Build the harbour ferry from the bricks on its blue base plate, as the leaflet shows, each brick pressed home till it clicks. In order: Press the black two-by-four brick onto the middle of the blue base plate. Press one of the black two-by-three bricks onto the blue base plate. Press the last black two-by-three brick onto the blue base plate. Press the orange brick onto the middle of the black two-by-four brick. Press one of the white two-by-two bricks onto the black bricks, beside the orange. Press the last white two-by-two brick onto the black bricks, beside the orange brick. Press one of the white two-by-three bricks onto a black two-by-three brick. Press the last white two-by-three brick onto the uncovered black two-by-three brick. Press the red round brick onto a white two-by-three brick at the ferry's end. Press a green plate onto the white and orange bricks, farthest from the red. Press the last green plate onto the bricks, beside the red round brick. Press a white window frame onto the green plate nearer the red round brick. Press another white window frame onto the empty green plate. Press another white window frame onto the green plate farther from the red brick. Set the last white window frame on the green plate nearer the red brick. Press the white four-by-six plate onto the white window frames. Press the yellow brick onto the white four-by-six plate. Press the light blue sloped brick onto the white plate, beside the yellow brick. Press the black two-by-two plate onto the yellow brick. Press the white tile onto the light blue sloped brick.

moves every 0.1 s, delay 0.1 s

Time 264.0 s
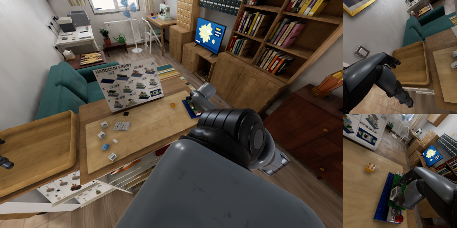C551 R534640390501600502490498599013t515525623i525565625m506545564r486543557e579600286 L368587282500600500585500447096t517513622i529394623m506393625r482393621e397583191 E442551

Rt500499500i500501500
Rt500499500i500501500
Rt500498500i500502500
Rt500498500i500502500
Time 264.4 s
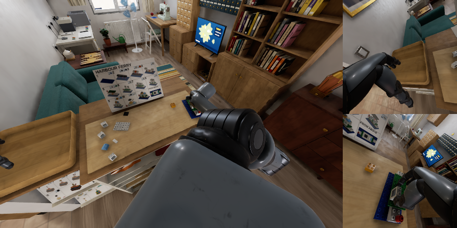C551 R534640390501600502490498599017t515523623i525567625m506545564r486543557e579599286 L368587282500600500585500447096t517513622i529394623m506393625r482393621e397583190 E442551

Rt501495500i501506500m500500502r500499501
Rt501492500i501509499m500499505r500499505
Rt502495500m500498507r500497507
Ri500504500m500499507r500498507
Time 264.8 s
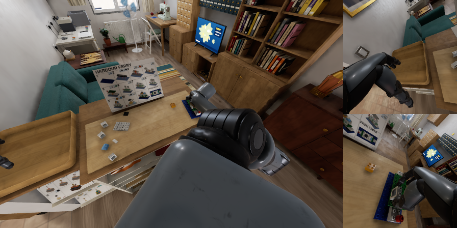C551 R534641390501600501490499599025t516517623i526574625m506544567r487542560e579599285 L368587282500600500585500447096t517513622i529394623m506393625r482393621e397583190 E442551

Rm500500506
Rr500500503
hold
Rm500500501
hold
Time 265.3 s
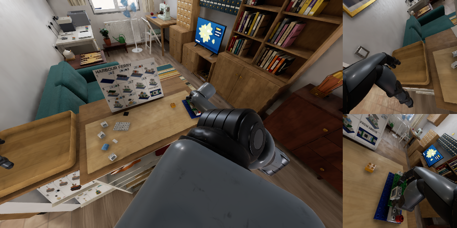C551 R534641390501600502490499599027t517516623i526577625m506544574r487540566e579599285 L368587282500600500585500447096t517513622i529394623m506393625r482393621e397583190 E442551

R500498500t500499500i500501500
R500490500
R499482500500499500500
R490475500500494500500
R479474501500488500500e509488516
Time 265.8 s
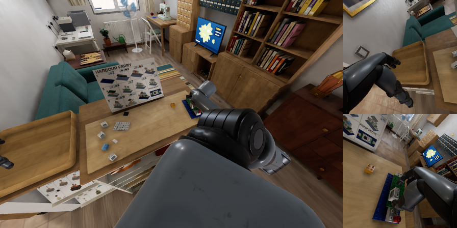C551 R534637390501600502489498599028t517515623i526577625m506544574r487540566e580599286 L368587282500600500585500447096t517513622i529394623m506393625r482393621e397583190 E442551

R464485501500481500500e506489522
R452498501500476500500
R446504499500475500500
R445505496500476501500
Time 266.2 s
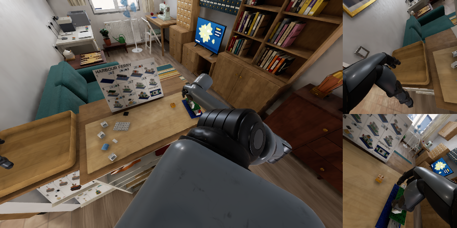C551 R520630390501600502464498593029t517515623i526578625m506544574r487540566e582594295 L368586282500600500585500447096t517513622i529394623m506393625r482393621e397583191 E442551

R446505492500477501500
R446504489500478501500
R447504486500479501500
R448504483500480501500
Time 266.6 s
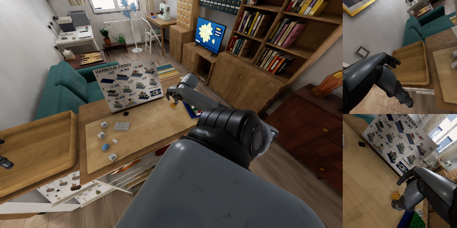C551 R496632387500600502435498576029t517515623i526578625m506544574r487540566e578594307 L368586282500600500585500447096t517513622i529394623m506393625r482393621e397583190 E442551

R449504480500481501500
R450504478500482501500
R451503475500482500500
R452503472500482500500
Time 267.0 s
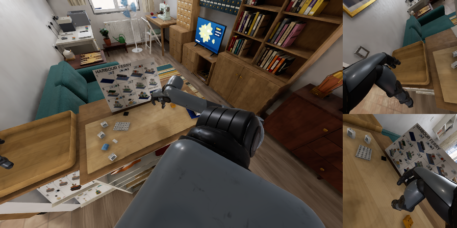C551 R474634379499600502416498554029t517515623i526578625m506544574r487540566e571594317 L368586282500600500585500447096t517513622i529394623m506393625r482393621e397583190 E442551

R454503470500482501500
R456503467499482501500
R458503465499482501500
R460504463499482501500
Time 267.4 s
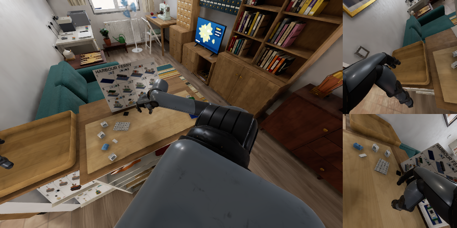C551 R455635366499600501405498530029t517515623i526578625m506544574r487540566e562596326 L368586282500600500585500447096t517513622i529394623m506393625r482393621e397583190 E442551

R462504460500482501500
R464503458500481501500
R467503456499481501500
R469504455499480500500
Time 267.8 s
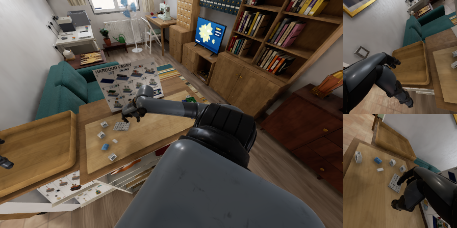C551 R438637349498600501400498503029t517515623i526578625m506544574r487540566e551598332 L368586282500600500585500447096t517513622i529394623m506393625r482393621e397583190 E442551

R472504453499479500500
R474504452500478501500
R477504450500477501500
R480505450499476500500e469507501
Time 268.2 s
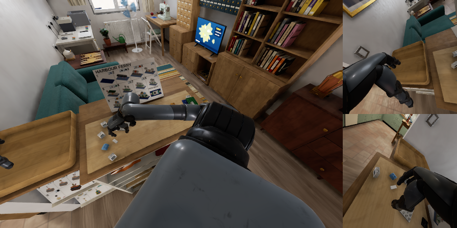C551 R426639329498600500404498472029t517515623i526578625m506544574r487540566e538600335 L368586282500600500585500447096t517513622i529394623m506393625r482393621e397583190 E442551

R484505453499476500500
R487506459499478500500
R492509472500484500500
R496511485500491501500
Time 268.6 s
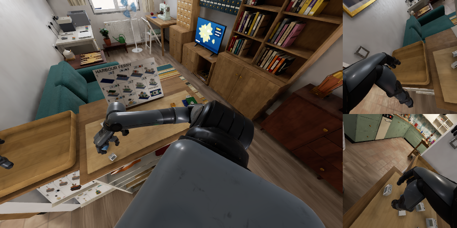C551 R419641309499600499419498441029t517515623i526578625m506544574r487540566e526602335 L368586282500600500585500447096t517513622i529394623m506393625r482393621e397583191 E442551

R499507494
hold
R501500500
hold
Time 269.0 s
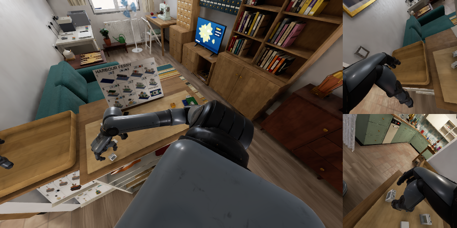C551 R418645305498600499424498435029t517515623i526578625m506544574r487540566e523603335 L368586282500600500585500447096t517513622i529394623m506393625r482393621e397583190 E442551

hold
hold
hold
R500507500499500499500
R500515500
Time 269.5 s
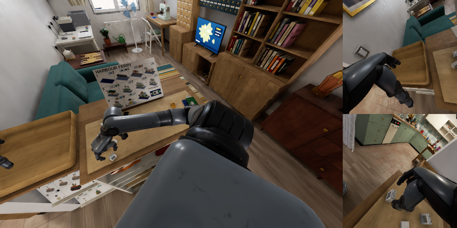C551 R418645305498600498424498435029t517515623i526578625m506544574r487540566e523603335 L368586282500600500585500447096t517513622i529394623m506393625r482393621e397583190 E442551

R500517500
R500514501
R500510500
R500507499
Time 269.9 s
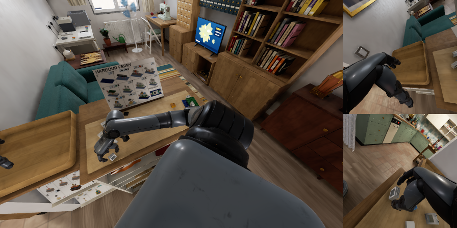C551 R418651305499600498424498435029t517515623i526578625m506544574r487540566e523604333 L368586282500600500585500447096t517513622i529394623m506393625r482393621e397583190 E442551

R500503499
R500501500
Rt500503500i500497500
Rt500505500i499495500
hold
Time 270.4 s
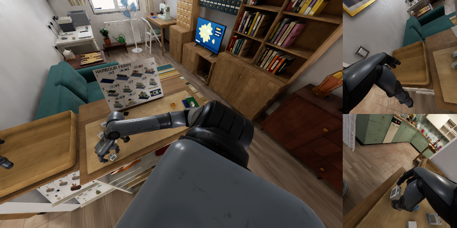C551 R418653305499600498424498435028t517516623i526577625m506544574r487540566e523604333 L368586282500600500585500447096t517513622i529394623m506393625r482393621e397583190 E442551

Rt500504500i499495500
Rt500503500i499494500
Rt500503500
Rt500503500i499494500
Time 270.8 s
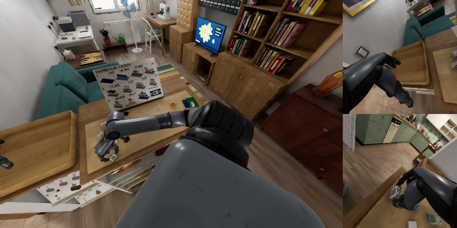C551 R418653305499600498424498435020t517521623i526571625m506544574r487540566e523604333 L368586282500600500585500447096t517513622i529394623m506393625r482393621e397583190 E442551

Rt500504500i499494500
Rt500499500i500498499
Rt501505499i500494498
Rt501511498i499489496m500500497r500500497
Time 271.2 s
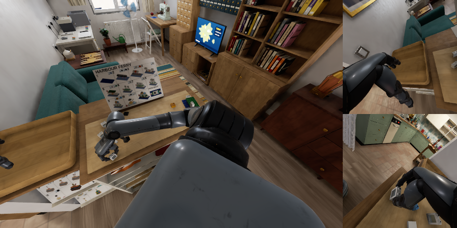C551 R418653305499600498424498435016t517522624i525566626m506544574r487540566e523604333 L368586282500600500585500447096t517513622i529394623m506393625r482393621e397583190 E442551

Rt502517496i499486495
Rm500500497r500500497
Ri499486496m500500497r500500497
Rm500500497r500500497
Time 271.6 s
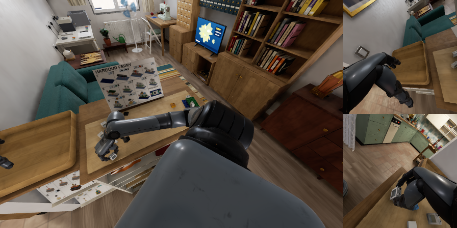C551 R418653305499600498424498435014t516523623i525565624m506544572r487540564e523604333 L368586282500600500585500447096t517513622i529394623m506393625r482393621e397583190 E442551

Rt503515497i499485496m500500497
Rm500500497r500500497
R500498500
R500492500m500500497r500501497
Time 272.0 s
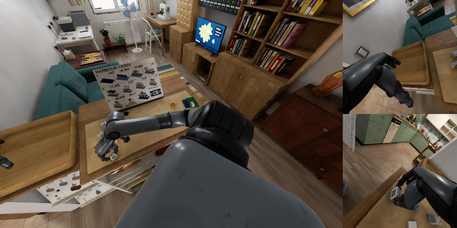C551 R418653305499600498424498435014t516524623i525565625m506544568r487540560e523604333 L368586282500600500585500447096t517513622i529394623m506393625r482393621e397583190 E442551

R501486503500502500500
R505484517500508500500
R509487532500515500500m500501498r500501499
R514490543500521500500
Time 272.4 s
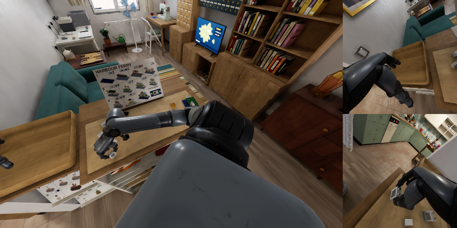C551 R419648308499600498421498439014t516524623i525565625m506544565r487541558e525603334 L368586282500600500585500447096t517513622i529394623m506393625r482393621e397583191 E442551

R518493549500523500500
R521495551500523500500
R523496550500522499500
R526496548500521499500e528495494
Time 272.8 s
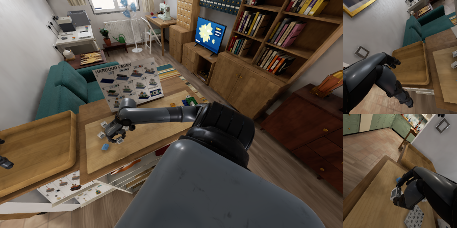C551 R425644328498600498406497467015t516524623i525565625m506545564r487542557e537600335 L368586282500600500585500447096t517513622i529394623m506393625r482393621e397583190 E442551

R529496546501520500500
R532496544501519500500
R534495543501519500500
R536495542500519499500
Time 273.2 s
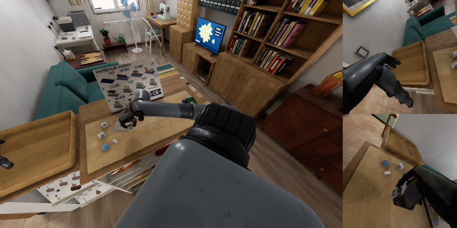C551 R438643348498600499400498497015t516524623i525565625m506545564r487542557e550598332 L368587282500600500585500447096t517513622i529394623m506393625r482393621e397583190 E442551

R538496539500519499500
R541496537500518499500
R543496534501518500500
R545496532501519500500
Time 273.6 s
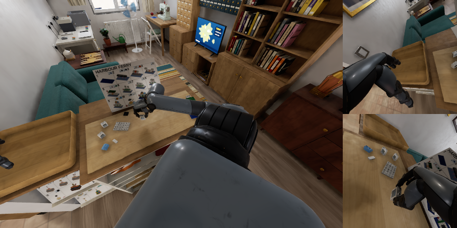C551 R454641365498600499403498524015t516524623i525565625m506545564r487542557e562594328 L368587282500600500585500447096t517513622i529394623m506393625r482393621e397583190 E442551

R546496529500519499500
R548496527500520499500t505515497r500501499
R549496524500520499500
R550496521500521499500
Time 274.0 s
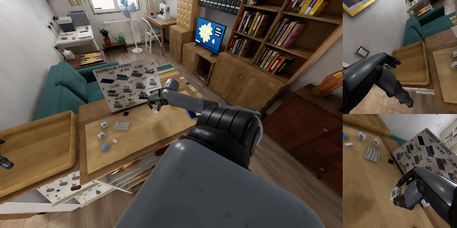C551 R473639378498600500414498551015t516524623i525565625m506545564r486542557e572592319 L368586282500600500585500447096t517513622i529394623m506393625r482393621e397583190 E442551

R551495519501522499500
R553495516501523499500
R553495513500523500500
R552495514500524500500
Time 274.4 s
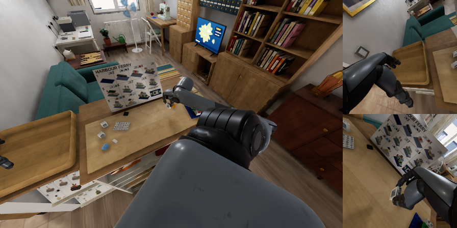C551 R495637387498600501435498576015t518523623i525565625m506545564r486543556e579592308 L368587282500600500585500447096t517513622i529394623m506393625r482393621e397583190 E442551

R550494518500525499500t502515497
R546495526500525499500
R540496532500523499500
R532499529500519500500
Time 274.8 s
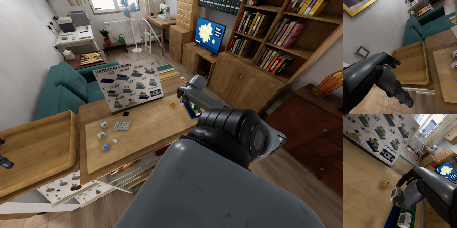C551 R517634396498600501466498594015t517523623i525565625m506545564r486543556e581594300 L368586282500600500585500447096t517513622i529394623m506393625r482393621e397583191 E442551

R524503523500514500500
R514508513500508499500
R505509506500503499500
R501507501
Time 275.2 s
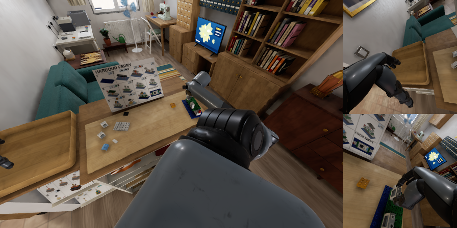C551 R528635405499600501487499599015t517523623i525565625m506545564r486543556e578596303 L368587282500600500585500447096t517513622i529394623m506393625r482393621e397583190 E442551

hold
hold
hold
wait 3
R500503500501502500500
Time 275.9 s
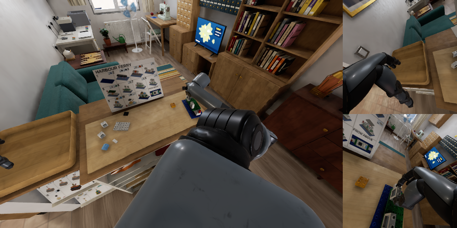C551 R528637406499600501487499599015t517523623i525565625m506545564r486543556e578596303 L368587282500600500585500447096t517513622i529394623m506393625r482393621e397583190 E442551

R501505500501503499500
R501506499500502499500
R501504499500501500500
R500503498
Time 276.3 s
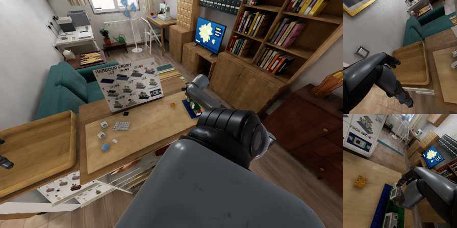C551 R529639405500600502490498599015t517523623i525565625m506545564r486543556e577598302 L368587282500600500585500447096t517513622i529394623m506393625r482393621e397583190 E442551

R499501497
R500501497
R502501499
R503501501
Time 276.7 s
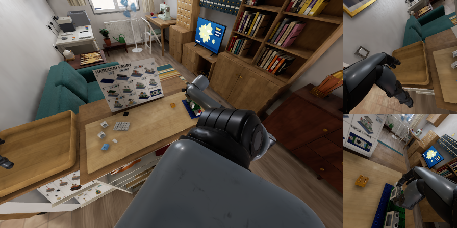C551 R529639405500600502490498599015t517524623i525565625m506545564r486543556e577598301 L368587282500600500585500447096t517513622i529394623m506393625r482393621e397583190 E442551

hold
R500501502
R499501502
R499501501
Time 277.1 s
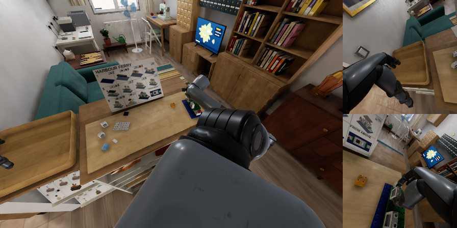C551 R529639405500600502490498600015t517523623i525565625m506545564r486543556e577598302 L368587282500600500585500447096t517513622i529394623m506393625r482393621e397583191 E442551

R500500499
hold
hold
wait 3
R500502500t503523493i498478491r500500501
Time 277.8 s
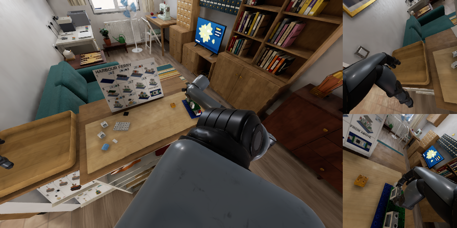C551 R529639405500600502490498599015t517523623i525565625m506545564r486543556e577598301 L368587282500600500585500447096t517513622i529394623m506393625r482393621e397583190 E442551

R500505500499500500500t504527491i498474489
R500507500t504529490i498472488
R500508500
R501507500
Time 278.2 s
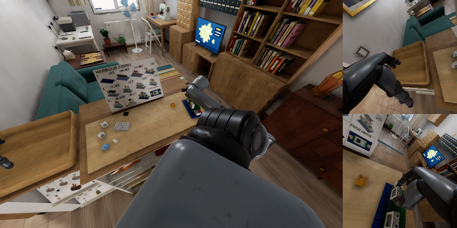C551 R529640405500600502490498600014t515524623i525565625m506545564r486543557e577598302 L368587282500600500585500447096t517513622i529394623m506393625r482393621e397583191 E442551

hold
hold
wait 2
R500503500t507534488i497467484
R500501500t506527492i498474489
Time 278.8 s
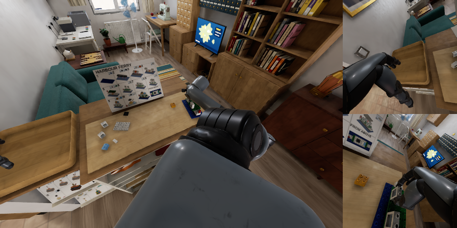C551 R529640406500600502490498600013t515525623i525565625m506545564r486543557e577598302 L368587282500600500585500447096t517513622i529394623m506393625r482393621e397583191 E442551

R500500500t502509498i499491497
Rt500499500i500501500
Rt500499500i500501500
Rt500498500i500502500
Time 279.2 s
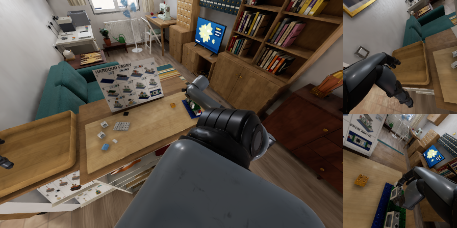C551 R529640405500600501490499600015t515524623i525566625m506545564r486543557e577598302 L368586282500600500585500447096t517513622i529394623m506393625r482393621e397583190 E442551

Rt500498500i500502500
Rt501495500i501506500m500500502r500499501
Rt501493500i501509500m500499505r500499505
Rt502495500i501507500m500500506
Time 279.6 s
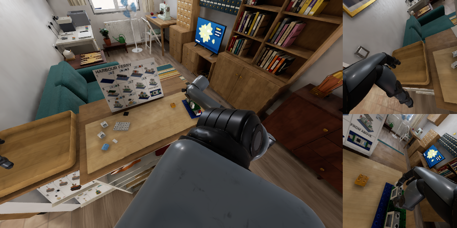C551 R529640405500600501490499600021t515520623i526571625m506545565r486543557e577598302 L368586282500600500585500447096t517513622i529394623m506393625r482393621e397583190 E442551

Rm500500506r500499505
Rm500500506r500499505
hold
Rm500500503r500499503
